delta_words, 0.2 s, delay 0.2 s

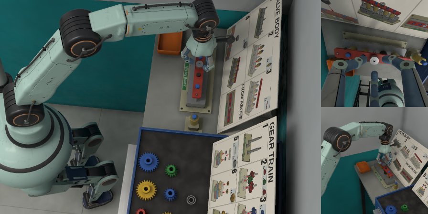R 81 1326 760, 0 100 0, -47 0 -88, 41, tips 0 -29 146, 25 14 147, -25 14 147. Base. Camera 1458, -4 91 41, 100 4 0

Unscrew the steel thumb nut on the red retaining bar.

R left 1 down 5 away 1 cw 9 open 1t500499501i500500500m500500500
